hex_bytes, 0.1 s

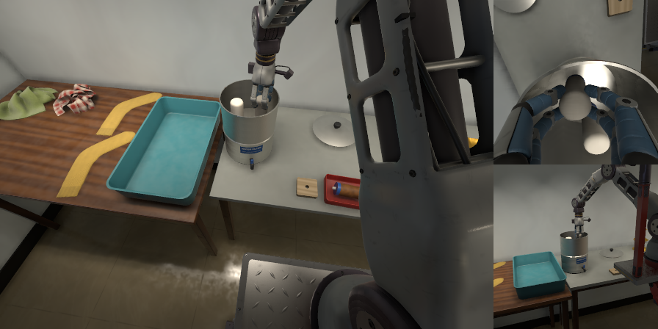R 56 477 612, 0 100 1, -31 0 -95, 26, tips 19 -22 146, 18 20 146, -18 22 146, -18 -23 146. Base. Camera 729, 0 82 57, 100 0 0

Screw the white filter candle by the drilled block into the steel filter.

8047FE8008067FFA90E967FF7EF80280080E80780080E8078007F1806800800800
